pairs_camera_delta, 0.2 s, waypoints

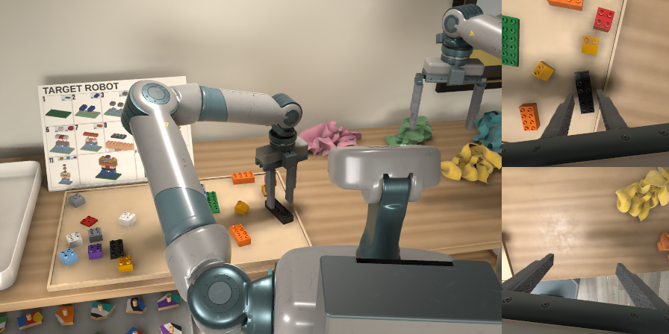R 478 -109 1342, -1 86 52, 100 3 -3, 128. L 77 87 1410, -1 85 52, 87 -25 42, 46. Base. Camera 859, 1 -86 -52

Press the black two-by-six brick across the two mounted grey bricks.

R: position x=+0 y=+0 z=+0 | L: position x=-1 y=+0 z=+1 | base forward=+0 left=+0 turn_left=+0.0
